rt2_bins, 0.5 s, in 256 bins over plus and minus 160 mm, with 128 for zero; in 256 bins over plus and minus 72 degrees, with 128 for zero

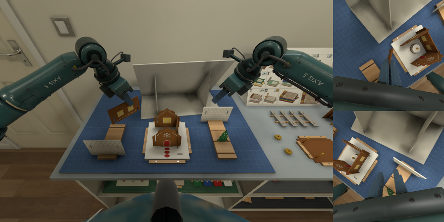R 520 -193 189, 26 32 -91, 72 -69 -4, 24. L 508 140 179, 21 -25 -95, -71 -70 2, 2. Base. Head 0 43. Camera 112 0 502, 73 0 -68, 0 -100 0

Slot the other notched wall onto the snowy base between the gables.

0 147 73 113 130 125 163 200 121 90 139 129 127 164 254 128 128 128 128 128
